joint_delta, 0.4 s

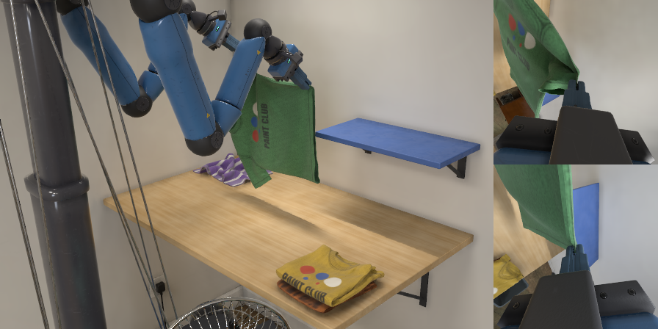R joints -7 13 131 -12 -100 -90, 567 -201 469, 69 -12 -72, 73 5 69, 3. L joints -6 21 130 15 -99 105, 590 104 537, 72 -33 -61, 68 14 72, 3. Torso joints 839. Base. Camera -615 -1298 815, 61 71 -34, 75 -66 -4

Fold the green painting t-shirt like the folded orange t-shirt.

R500516473500512502497 L504535434502531490497 B500500500
